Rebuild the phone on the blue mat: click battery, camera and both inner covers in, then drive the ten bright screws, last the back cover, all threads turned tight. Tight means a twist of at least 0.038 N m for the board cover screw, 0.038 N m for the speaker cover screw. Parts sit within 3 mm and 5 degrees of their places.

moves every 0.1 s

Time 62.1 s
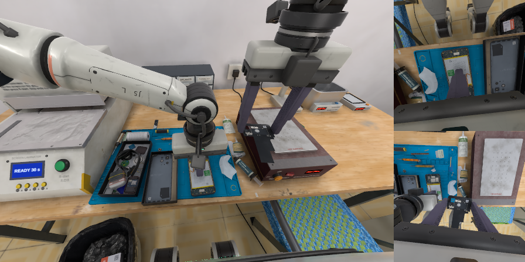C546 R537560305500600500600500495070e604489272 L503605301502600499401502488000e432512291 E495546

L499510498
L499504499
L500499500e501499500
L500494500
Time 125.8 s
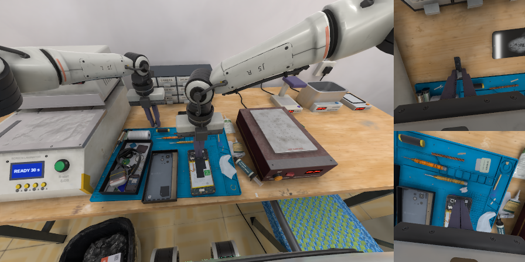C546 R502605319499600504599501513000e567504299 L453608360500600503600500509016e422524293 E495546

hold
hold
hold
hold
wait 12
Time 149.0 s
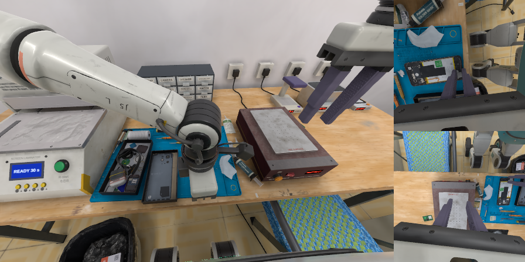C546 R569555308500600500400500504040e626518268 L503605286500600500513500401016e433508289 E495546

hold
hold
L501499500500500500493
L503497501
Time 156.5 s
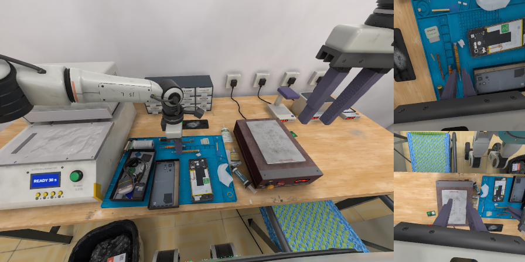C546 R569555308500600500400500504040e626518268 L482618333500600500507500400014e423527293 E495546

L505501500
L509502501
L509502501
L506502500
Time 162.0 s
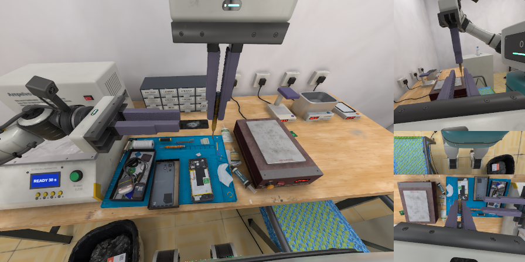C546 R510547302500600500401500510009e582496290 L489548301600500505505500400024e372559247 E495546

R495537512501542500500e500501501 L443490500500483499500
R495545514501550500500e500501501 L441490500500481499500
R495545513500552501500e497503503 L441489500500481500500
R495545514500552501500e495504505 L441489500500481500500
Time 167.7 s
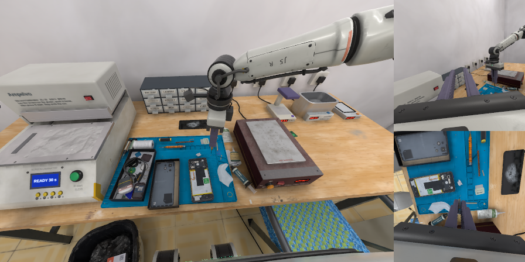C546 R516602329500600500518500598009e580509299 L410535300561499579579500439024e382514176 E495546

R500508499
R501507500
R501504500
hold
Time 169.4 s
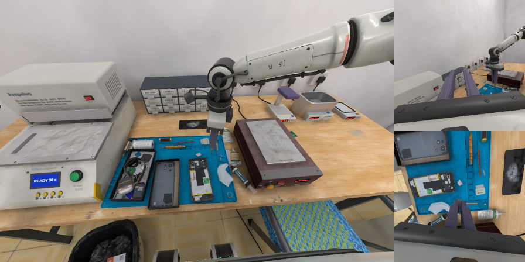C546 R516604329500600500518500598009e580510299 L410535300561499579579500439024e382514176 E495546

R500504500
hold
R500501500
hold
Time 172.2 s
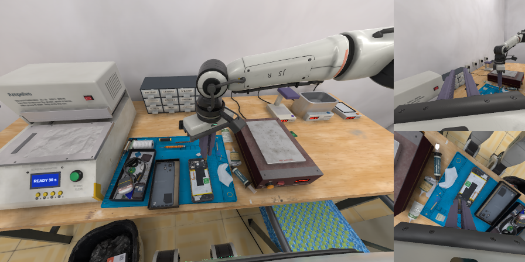C546 R509601315500600500413500452009e581517302 L410535300561499579579500439024e382514176 E495546

hold
R501503499
R502506498
R502506498
R501504499
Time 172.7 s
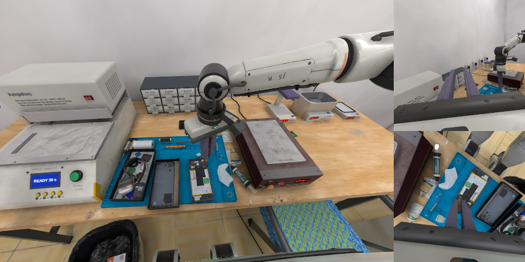C546 R509602315500600500412500452009e581518302 L410535300561499579579500439024e382514176 E495546

hold
R500501500
R500501500
hold
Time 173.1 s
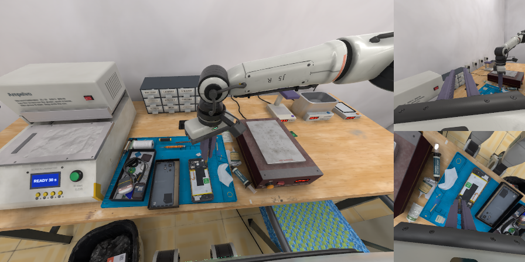C546 R509603315500600500412500452009e581518302 L410535300561499579579500439024e382514176 E495546

hold
R500501500
hold
R500502500
R500503500500504500500
R500503500500524500500
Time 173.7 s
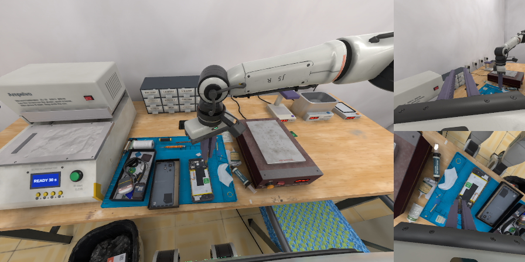C546 R509603315500600500412500453009e581518302 L410535300561499579579500439024e382514176 E495546

R501503500500546500500e498492498
R501502500500557500500
R501502499500559500500
R501502500500559500500
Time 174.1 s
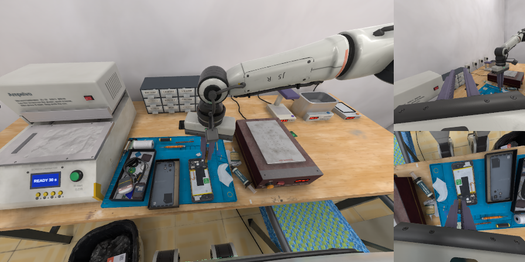C546 R510603315501600501405500530009e580515301 L410535300561499579579500439024e382514176 E495546

R500502500500559501500e496489497
R500500500500558501500
R500500499500558500500
R500500499500558500500e494488496
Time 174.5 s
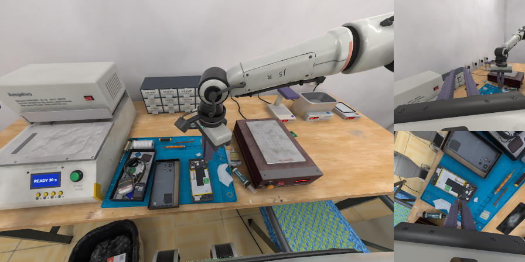C546 R510604314500600500453500588009e579510300 L410535300561499579579500439024e382514176 E495546

R500500500500558500500
R500500500500559500500
R500500500500559500500e493485494
R500500500500558500500
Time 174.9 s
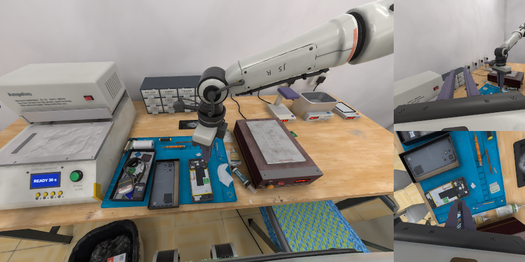C546 R510604314500600500550500587009e576505298 L410535300561499579579500439024e382514176 E495546

R500500499500558500500
R499500499500558500500
R499500500500558500500e487483492
R499500500500559500500
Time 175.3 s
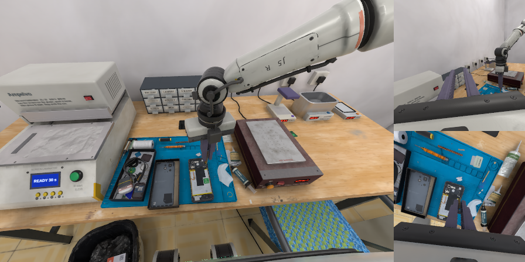C546 R509604314500600499599500516009e571498295 L410535300561499579579500439024e382514176 E495546

R500500500500559500500
R500500500500558500500
R500500501500558500500e492493495
R500500501500558499500e498499499
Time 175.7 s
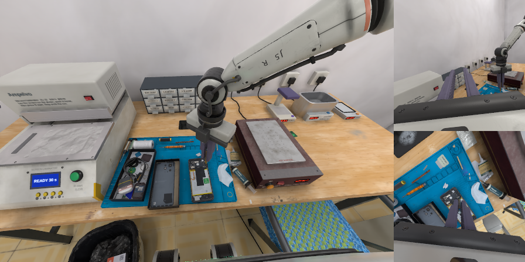C546 R509604314499600500574500433009e566493291 L410535300561499579579500439024e382514176 E495546

R500500500500554500500
R499500500500534500500
hold
hold
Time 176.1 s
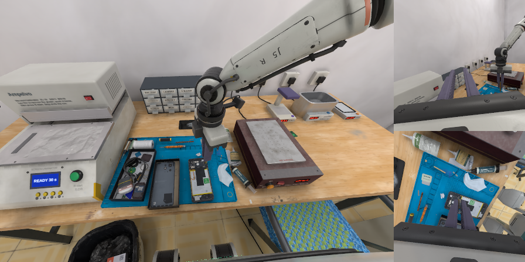C546 R509604314500600500531500405009e564491290 L410535300561499579579500439024e382514176 E495546

R500500500500500500500
hold
R500500500500499500500
R500498500500495500500
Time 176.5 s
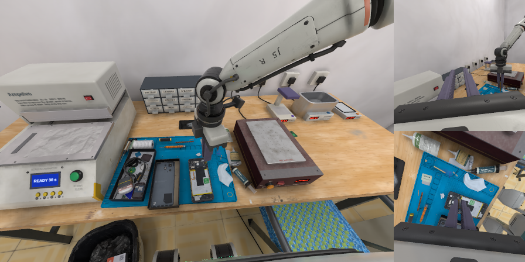C546 R509604314500600500532500405009e564491290 L410535300561499579579500439024e382514176 E495546

R500496500500488500500
R500497500500472500500e517514510
R500498500500455500500
R501499501500448500500
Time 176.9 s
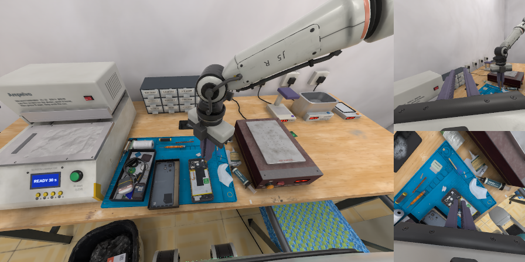C546 R509603314500600500567500426009e570496293 L410535300561499579579500439024e382514176 E495546

R500499500500447500500
R500499500500447500500
R500499501500447500500
R500499501500447500500
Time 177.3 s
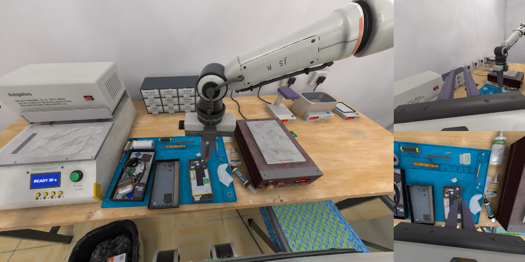C546 R509602314500600500600500508009e575503297 L410535300561499579579500439024e382514176 E495546

R501499500500447500500
R501499500500446501500
R500499501500446501500e506510503
R500500501500447500500
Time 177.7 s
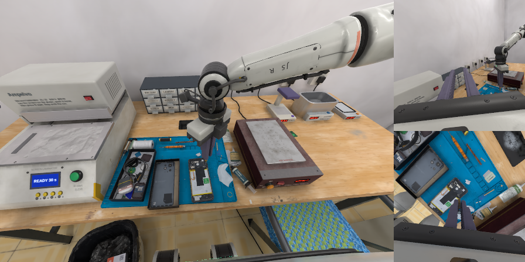C546 R509601315500600500562500579009e578508299 L410535300561499579579500439024e382514176 E495546

R500499500500447499500
R500499501500446500500
R500499501500446500500
R500499501500447500500e502507502
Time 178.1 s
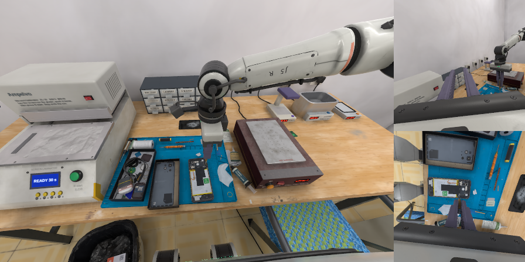C546 R509601315500600500495500600009e580513300 L410535300561499579579500439024e382514176 E495546

R500499500500447500500
R499499501500446500500
R499499501500446500500
R500499501500447500500e501506502
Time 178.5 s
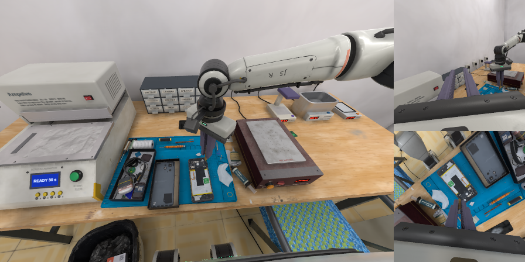C546 R509601315500600500424500565009e581517302 L410535300561499579579500439024e382514176 E495546

R500499501500447500500
R499499500500447500500
R499499500500448499500
R500499500500453499500e500504501
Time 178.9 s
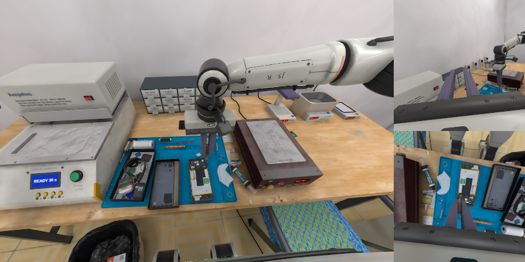C546 R509600316500600500402500481009e582520302 L410535300561499579579500439024e382514176 E495546

R499500500500461500500
R499501500500475500500
R500501500500487500500
hold
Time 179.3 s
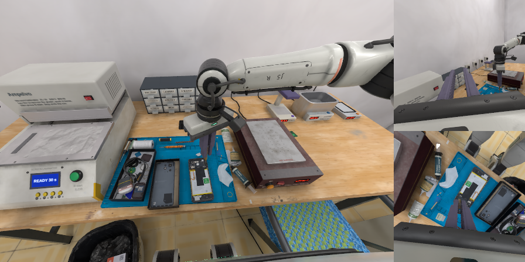C546 R509600316500600500413500451009e582522303 L410535300561499579579500439024e382514176 E495546

R500500500500499500500
hold
hold
R501504499
R501507497
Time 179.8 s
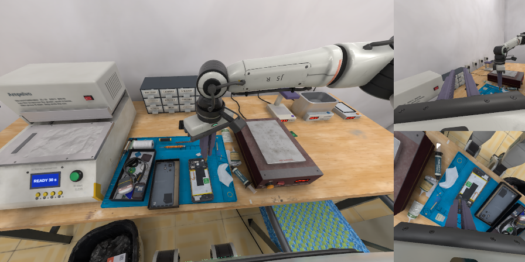C546 R509602315500600500413500450009e582522303 L410535300561499579579500439024e382514176 E495546

R501506498
R500504500
hold
R500501500
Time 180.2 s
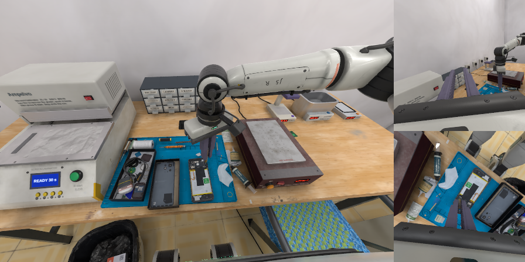C546 R509603315500600500413500450009e582523303 L410535300561499579579500439024e382514176 E495546

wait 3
R500501500
hold
R500501500500504500500
R500502500500524500500
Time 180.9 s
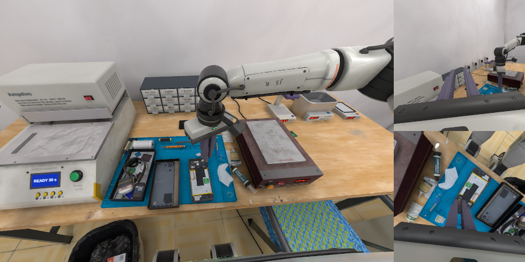C546 R509603315500600500412500452009e582523303 L410535300561499579579500439024e382514176 E495546

R500502500500546500500e499494499
R501502500500557500500
R501502500500559500500e498491498
R501502499500559500500
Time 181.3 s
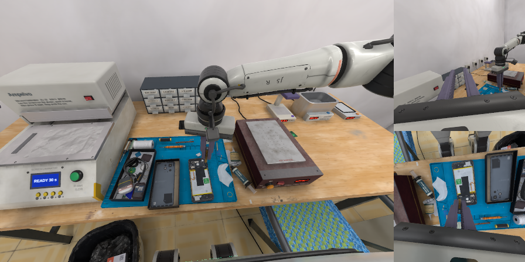C546 R509603315500600500404500528009e582520302 L410535300561499579579500439024e382514176 E495546

R501502499500559500500
R500502499500559500500
R500502499500559500500e496491498
R500502500500559500500
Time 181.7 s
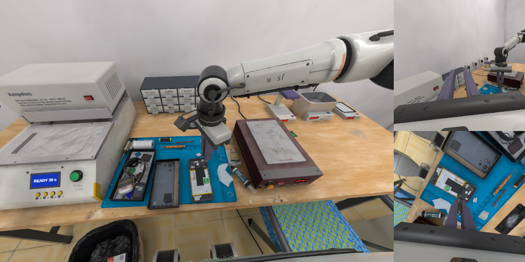C546 R509603315500600500461500592009e581516302 L410535300561499579579500439024e382514176 E495546

R501502500500559500500
R501502500500559500500e496489497
R500502499500559500500
R500502499500559500500
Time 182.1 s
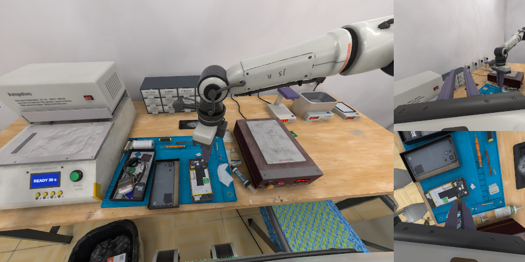C546 R509603315500600500548500588009e579512300 L410535300561499579579500439024e382514176 E495546

R500502499500559500500e494488497
R500502499500559500500
R500502499500559500500
R500502500499558500500e492487495
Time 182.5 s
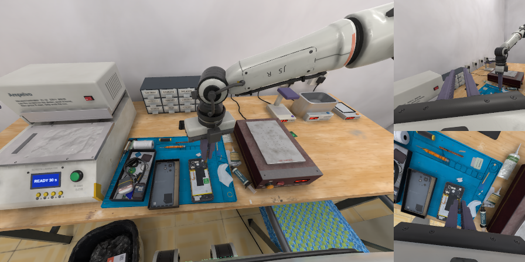C546 R509604315500600500596500529009e577507299 L410535300561499579579500439024e382515176 E495546

R500502500499558500500
R500502500500559500500
R500502499500559499500
R500502500500559499500
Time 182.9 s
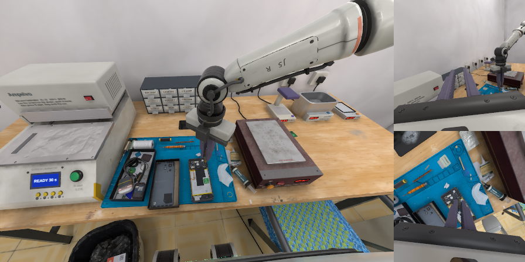C546 R509603315500600500576501436009e573501296 L410535300561499579579500439024e382514176 E495546

R500502500500555500500
R501502500500535500500
hold
hold
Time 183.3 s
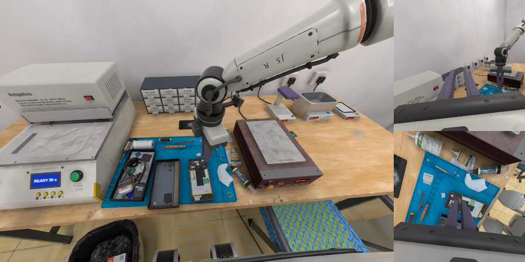C546 R509603315500600501534501406009e570497294 L410535300561499579579500439024e382514176 E495546

hold
R501500500
R501499500500496500500
R500498500500476500500
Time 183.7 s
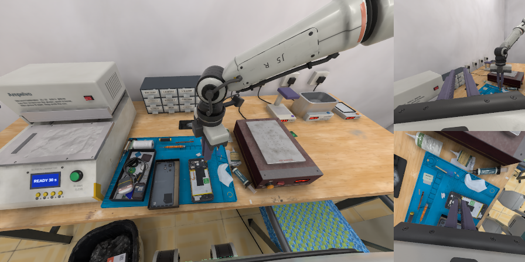C546 R509603315500600500536501407009e571497294 L410535300561499579579500439024e382514176 E495546

R500499499500454500500
R501500500500444500500e509513506
R501500500500442500500
R500500500500441500500
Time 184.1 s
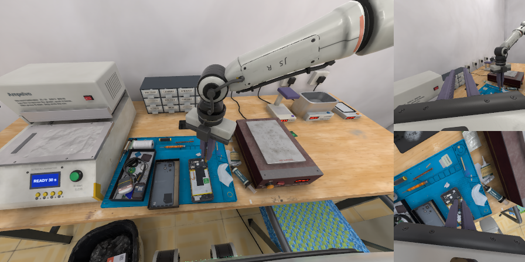C546 R509603315500600500591500459009e575502297 L410535300561499579579500439024e382514176 E495546

R500500500500441500500
R500500501500442500500
R500500501500442500500e505511504
R500500500500442500500
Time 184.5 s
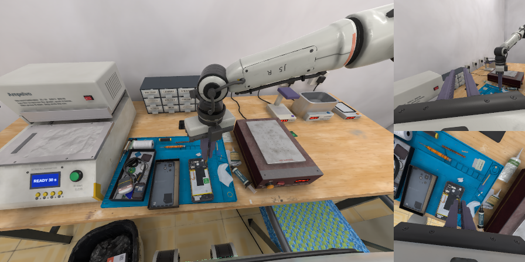C546 R509603315500600500594500535009e578509299 L410535300561499579579500439024e382514176 E495546

R500500500500442500500
R500500501500441500500
R500500501500441500500e504509503
R500500500500442500500
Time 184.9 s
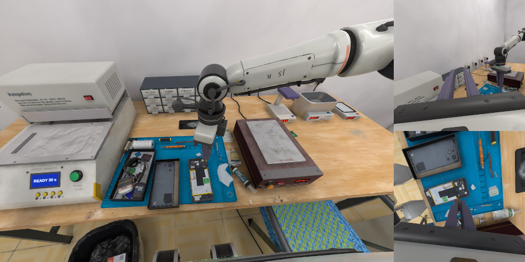C546 R509603315500600500520500598009e580514301 L410535300561499579579500439024e382514176 E495546

R500500500500442500500
R500501500500442500500
R500500500500442500500e501508502
R500500500500442500500
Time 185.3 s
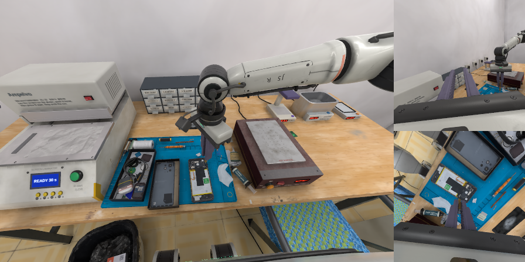C546 R509603315500600500446500584009e581518302 L410535300561499579579500439024e382514176 E495546

R500500500500441500500
R500500500500441500500e499507502
R499500500500442500500
R499500500500442500500
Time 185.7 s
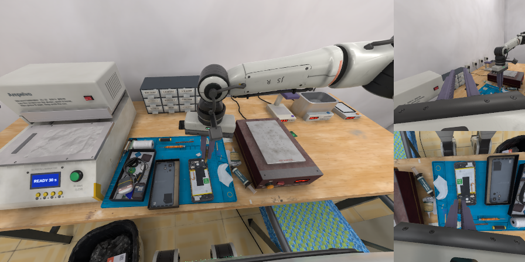C546 R509603315500600500401500511009e582522303 L410535300561499579579500439024e382514176 E495546

R500501500500446500500e500505501
R501502500500466500500
R501503499500492500500
R500502499500523500500
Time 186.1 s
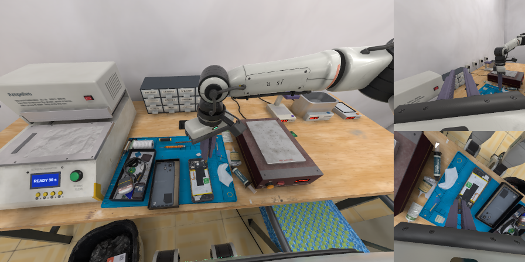C546 R509603315500600500412500452009e583523303 L410535300561499579579500439024e382514176 E495546

R500502499500547499500
R500502500500557500500e497493499
R501502500500559500500
R501502500500560500500
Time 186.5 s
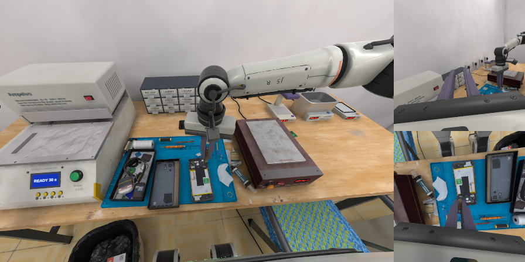C546 R509603315500600500404500527009e582521303 L410535300561499579579500439024e382514176 E495546

R500502499500560500500e499491498
R500502499499559500500
R500502499499559500500
R501502500500560500500
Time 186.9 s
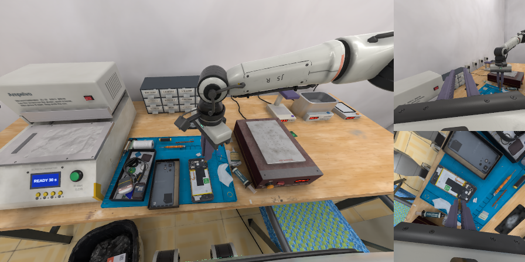C546 R509603315500600500460500592009e581518302 L410535300561499579579500439024e382514176 E495546

R501502500500560500500e497489497
R500502499500560500500
R500502499500560500500
R500502499500559500500
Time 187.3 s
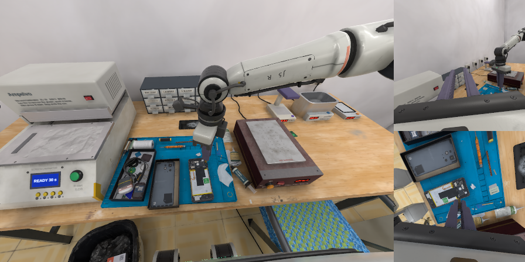C546 R509603315500600500547500588009e580513301 L410535300561499579579500439024e382514176 E495546

R500502499500559500500e494488497
R500502499500559500500
R501502499499559500500
R501502499499560500500e492487495
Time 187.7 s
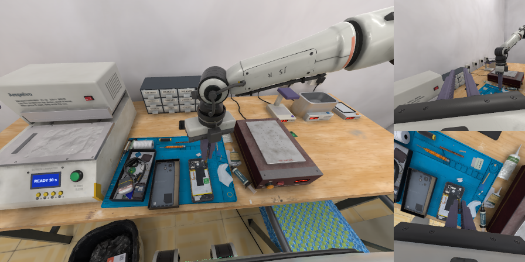C546 R509604315499600500595500530009e578509299 L410535300561499579579500439024e382515176 E495546

R500502500500560499500
R500502500500559499500
R500502500500559500500
R500502500500560500500
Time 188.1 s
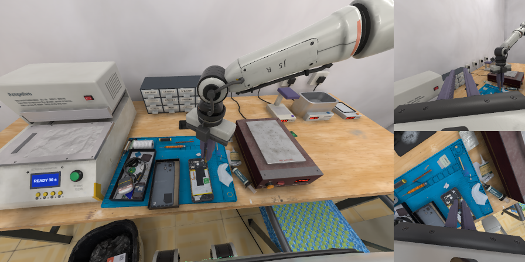C546 R509603315500600500577500436009e574502297 L410535300561499579579500439024e382514176 E495546

R500502500500556500500
R500502500500534500500e491489495
R501502500500512500500
hold
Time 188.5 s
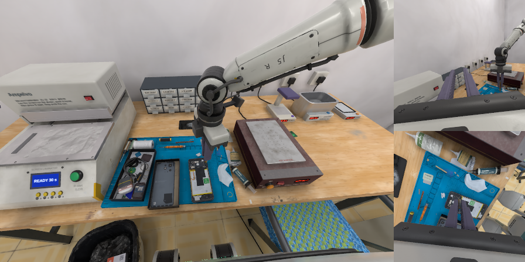C546 R509603315499600500534501406009e571498295 L410535300561499579579500439024e382514176 E495546

hold
R500500500
R500499500500497499500
R500499500500476500500
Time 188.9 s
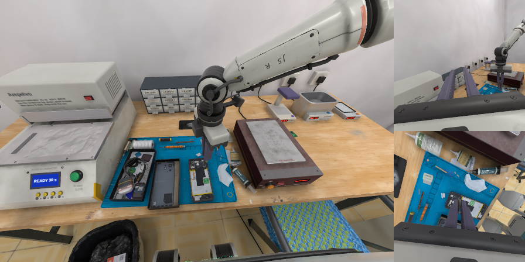C546 R509603315500600500535500407009e571498295 L410535300561499579579500439024e382514176 E495546

R500499500500453500500
R500500500500444500500
R500500500500442500500
R500500500500442500500
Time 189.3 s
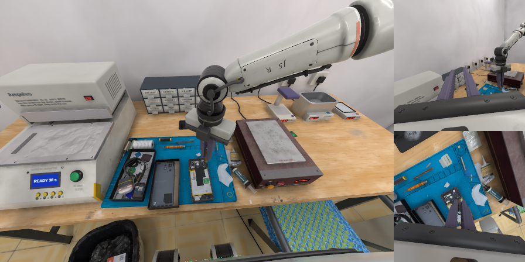C546 R509603314500600500586500449009e576504298 L410535300561499579579500439024e382514176 E495546

R500500500500442500500
R500500500500442500500e505511504
R500500501500442500500
R500500501500441500500
